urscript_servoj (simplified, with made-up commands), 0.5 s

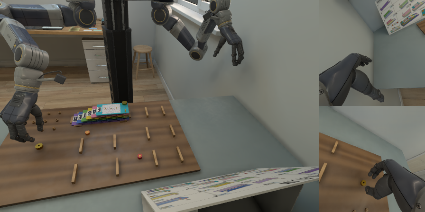R joints 77 90 -102 93 54 -60 67, 503 -465 882, 0 0 -100, 78 -62 0, 29, tips 15 25 124, 24 69 126, 6 69 126, -10 40 66, -22 39 59. L joints 48 58 -30 106 38 -111 13, 495 336 1033, 4 1 -100, -99 -10 -4, 96, tips 15 12 123, 21 -106 124, 4 -106 125, -13 -107 122, -28 -104 102. Torso joints 528. Base. Camera 1000 -305 1311, -67 41 -62, 47 88 8
right: servoj([1.3506, 1.5623, -1.7718, 1.6296, 0.9500, -1.0479, 1.1727])
right: rq_move(178)
right: set_thumb([0.015, 0.025, 0.124])
right: set_index([0.024, 0.069, 0.126])
right: set_middle([0.006, 0.069, 0.126])
right: set_ring([-0.010, 0.040, 0.066])
right: set_little([-0.022, 0.039, 0.059])
left: servoj([0.8461, 1.0123, -0.5284, 1.8512, 0.6590, -1.9334, 0.2315])
left: rq_move(0)
left: set_thumb([0.015, 0.012, 0.123])
left: set_index([0.021, -0.106, 0.124])
left: set_middle([0.004, -0.106, 0.125])
left: set_ring([-0.013, -0.107, 0.122])
left: set_little([-0.028, -0.104, 0.102])
set_torso([0.528])
set_base([0.000, 0.000, 0.0000])

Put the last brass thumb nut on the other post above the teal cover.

right: servoj([1.3492, 1.5121, -1.8174, 1.5904, 0.8914, -0.9959, 1.1818])
right: set_thumb([0.015, 0.025, 0.125])
right: set_little([-0.021, 0.039, 0.059])
left: servoj([0.8452, 1.0167, -0.5264, 1.8506, 0.6612, -1.9369, 0.2327])
set_torso([0.527])
set_base([0.000, 0.000, -0.0005])
